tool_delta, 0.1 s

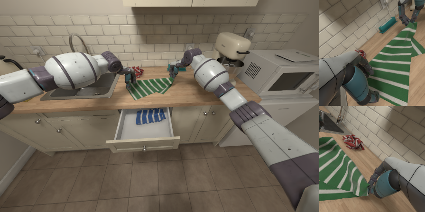R 115 447 789, -7 99 11, -46 -13 88, 0, tips 23 54 153, 30 74 154, 6 64 156. L -212 452 686, 0 100 5, -22 4 -97, 54, tips 21 -21 153, 30 -95 155, 6 -95 154. Base. Head -5 45. Camera 1449, 0 71 71, 100 0 0

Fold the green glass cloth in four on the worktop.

R500500500t500513495i500493498m501493497 L521512511498500498499t500500500i500500500m500500500 B500500500
